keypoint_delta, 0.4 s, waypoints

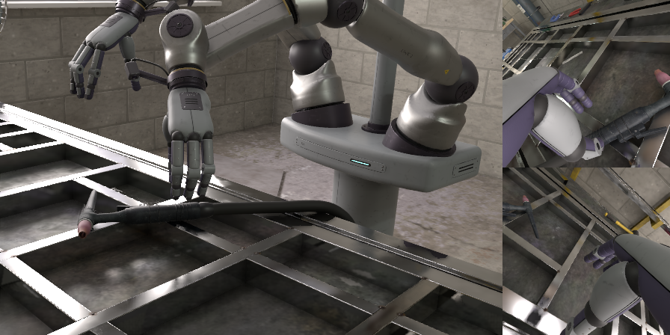R -272 237 1227, 0 100 0, -65 0 -76, 106, tips 16 -12 136, 28 115 137, 5 116 138, -18 116 134. L -103 327 927, -6 100 -1, -28 -1 96, 51, tips 17 -18 137, 26 -85 138, 6 -86 138, -15 -86 134. Camera 437, 1 30 95, 100 -5 0

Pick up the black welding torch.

R500500500 L502500504499500504501500496t500500500i500500500m500500500r500500500
